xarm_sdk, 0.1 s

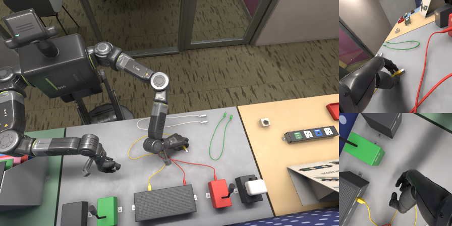R 570 103 918, 43 65 -63, -8 -67 -74, 8, tips 18 30 106, 18 64 108, 6 43 74, -10 40 66, -21 39 60. L 564 447 832, 15 25 -96, 19 -96 -22, 14, tips 18 -48 121, 23 -76 127, 4 -78 127, -9 -33 67, -19 -34 60. Base. Camera 798 262 1851, -41 18 -90, 37 93 2
right.set_servo_cartesian([569.7, 102.8, 917.9, -130.3, -13.5, -22.5])
right.set_gripper_position(73)
right.move_thumb(17.8, 30.3, 106.1)
right.move_index(17.6, 63.7, 107.7)
right.move_middle(6.1, 43.3, 73.9)
right.move_ring(-9.6, 40.2, 66.2)
right.move_little(-21.0, 39.1, 59.6)
left.set_servo_cartesian([563.8, 446.9, 832.2, -167.0, -10.8, 8.5])
left.set_gripper_position(124)
left.move_thumb(18.1, -48.2, 121.3)
left.move_index(22.7, -76.4, 127.0)
left.move_middle(3.6, -78.0, 127.4)
left.move_ring(-8.9, -33.2, 67.3)
left.move_little(-19.4, -34.4, 60.4)
base.move(0.0, 0.0, 0.0)

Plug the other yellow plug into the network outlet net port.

right.set_servo_cartesian([570.0, 102.9, 917.7, -130.3, -13.5, -22.5])
right.set_gripper_position(72)
right.move_thumb(17.8, 30.2, 106.0)
right.move_index(17.6, 63.2, 107.6)
right.move_middle(5.7, 43.9, 73.3)
right.move_ring(-9.7, 40.3, 66.0)
right.move_little(-21.6, 39.2, 59.1)
left.set_servo_cartesian([563.6, 446.2, 830.6, -167.1, -10.8, 8.5])
left.set_gripper_position(0)
left.move_thumb(17.9, -51.2, 120.0)
left.move_index(21.7, -63.4, 126.0)
left.move_middle(3.6, -61.0, 122.4)
left.move_ring(-9.4, -32.7, 67.4)
left.move_little(-19.2, -34.0, 60.7)
base.move(0.0, -0.1, 0.0)
